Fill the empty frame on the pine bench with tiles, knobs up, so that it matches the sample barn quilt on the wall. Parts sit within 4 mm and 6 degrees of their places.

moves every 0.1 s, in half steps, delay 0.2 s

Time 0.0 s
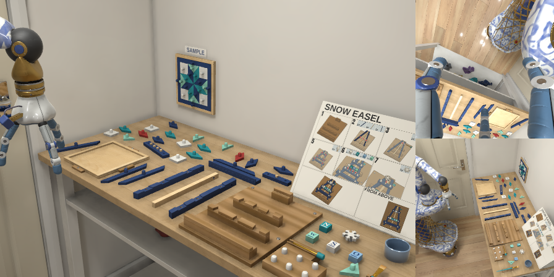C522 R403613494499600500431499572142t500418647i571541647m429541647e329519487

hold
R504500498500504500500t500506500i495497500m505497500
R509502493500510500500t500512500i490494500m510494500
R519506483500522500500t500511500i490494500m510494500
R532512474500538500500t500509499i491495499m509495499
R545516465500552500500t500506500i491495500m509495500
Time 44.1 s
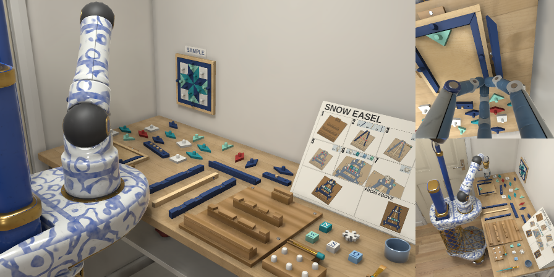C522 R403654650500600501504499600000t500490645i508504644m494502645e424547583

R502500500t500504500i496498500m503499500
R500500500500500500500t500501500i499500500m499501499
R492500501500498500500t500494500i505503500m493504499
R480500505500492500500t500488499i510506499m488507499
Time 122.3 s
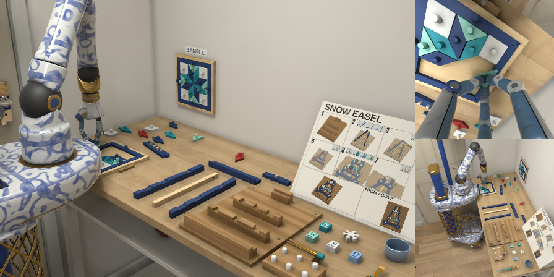C522 R397663641500600500428500570008t500489646i510506646m489507646e405529602

R500500500
R498504500
R498510500
R498512500
R500512500
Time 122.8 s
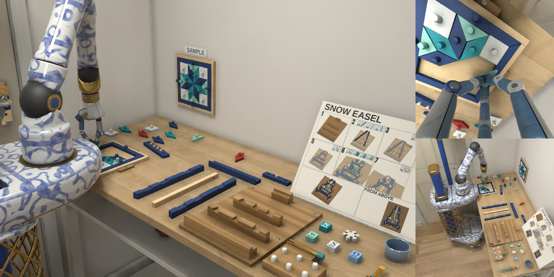C522 R397664641500600500428500570008t500489646i510506646m489507646e405530603

R500510500
R500510500
R500512498
R500512498
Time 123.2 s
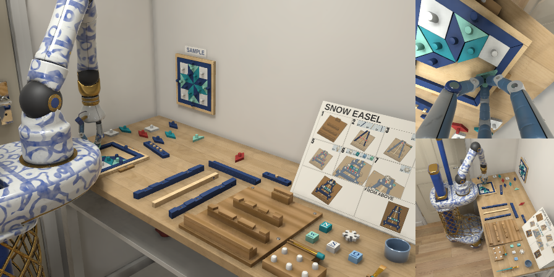C522 R396666641500600500428500570008t500489646i510506646m489507646e405531605

R500510500
R500510502
R500512502
hold
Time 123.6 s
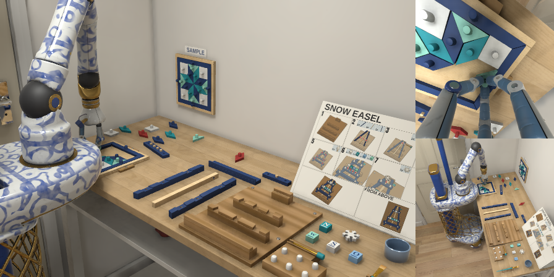C522 R396669640500600500429500570008t500489646i510506646m489507646e405533607

R500502500500502500500
hold
hold
R500502500t500504498i495497497m506497497
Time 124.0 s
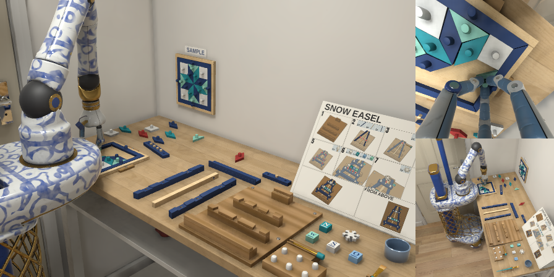C522 R396670641500600500429500570008t500489646i510506646m489507646e404533608

Rt500501499i499499499m501499499
Rt500499500i501500500m499500500
Rt500498500i501501500m499501500
Rt500498500i502501500m498501500
R500500500t500497500i502502500m497502500
R500490500t500492500i507504500m493504500
R500474502t500487500i510506500m490506500
R501454516t500491500i507504500m494503500
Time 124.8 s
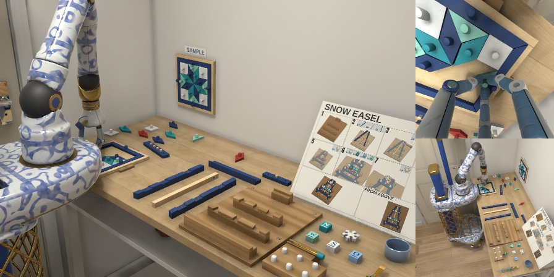C522 R396670641500600500429500570014t500486646i513507646m486508646e404533608

R503440538
R509446575t500500501
R513460607
R513478625
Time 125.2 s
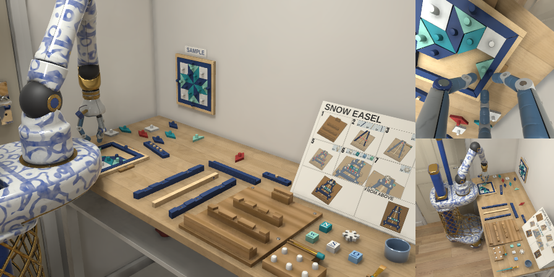C522 R397659649500600500429500570032t500475646i521512646m479512646e406530602

R513492627502502502500
R514504621
R512514609
R510522589
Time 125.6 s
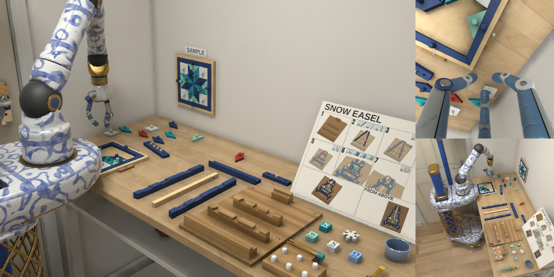C522 R399656675499600499430500571032t500476647i521512646m479512646e410540614

R507528567504500498500
R505526538
R503522518
hold
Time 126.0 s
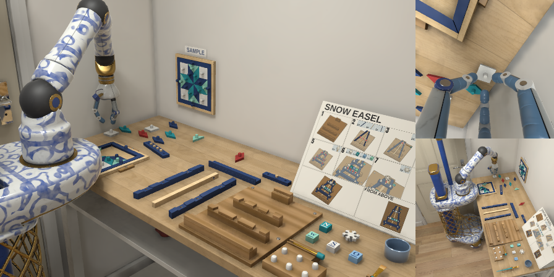C522 R401661689499600500430499571032t500476647i521512646m479512646e410549623

R500504502
R500500500
hold
R500502500t500504500i498499501m502499501
R500514500t500506500i497498501m503498501
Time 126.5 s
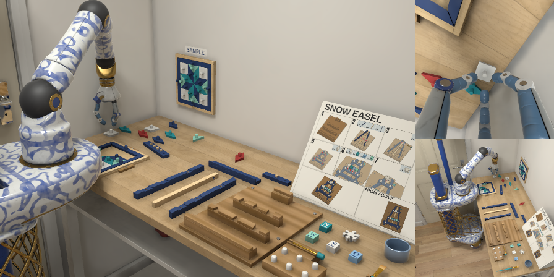C522 R401663690499600501430499571032t500476647i521512646m479512646e410552625

R500530500t500506499i496498500m504498500
R500536500t500506500i495497500m505497500
R500534500t500505500i495497500m505497500
R500524498t500505500i495497500m505497500
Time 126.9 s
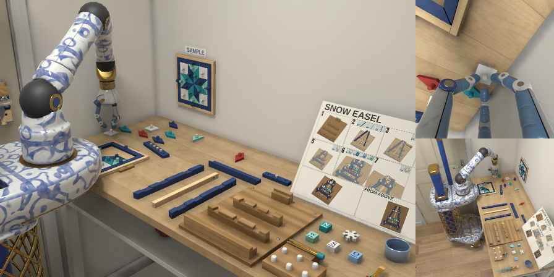C522 R401668690499600501430499571021t500483647i517510647m483510647e410554626

R500516498t500506500i495497500m505497500
Rt500505500i495497500m505497500
Rt500505500i495497500m505497500
Rt500503499i496498498m504498498
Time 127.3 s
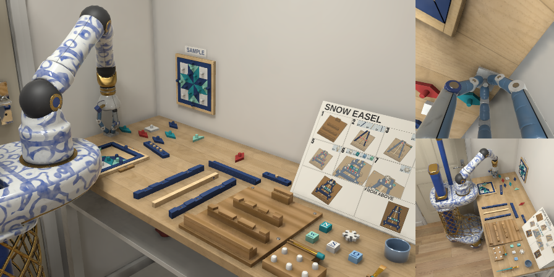C522 R401671690499600501430499571010t500489647i512507647m488507648e410556628

Rt500506496i492496495m508496495
Rt500507496i491495494m510495494
hold
Rm509495495
hold
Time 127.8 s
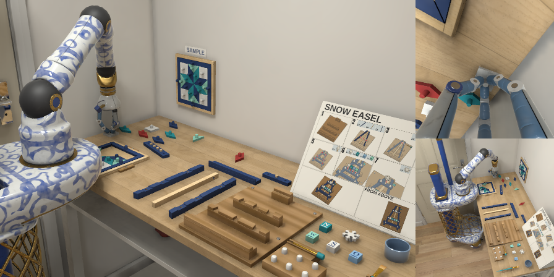C522 R401671690499600501430499571007t500490647i511506647m489506647e410556628

hold
R498488500
R498470500
R500446496500502500500
R503432484
R510434449500504500500
R516446411500508500500
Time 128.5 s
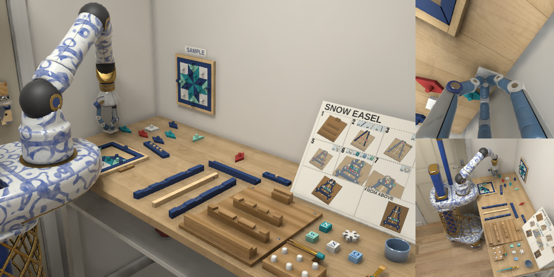C522 R401666690499600501430499571007t500490647i511506647m489506647e410553625

R518468383498510502500
R519490371498510502500
R521512375498510500500
R518528387496510500500
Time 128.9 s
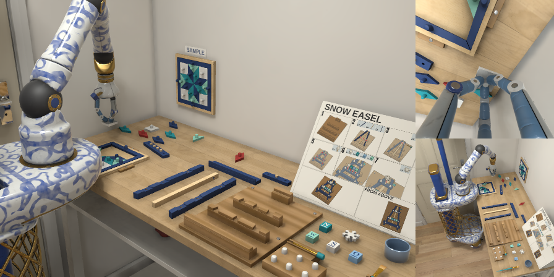C522 R404655674499600502433498575007t500490647i511506647m489506647e410538612

R514544419
R507552450498504502500
R504544476
R501530492
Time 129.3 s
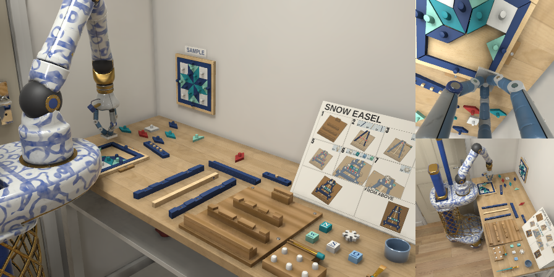C522 R408661650499600501438499579007t500490647i511506647m489506647e411532603

R500514500
hold
hold
hold
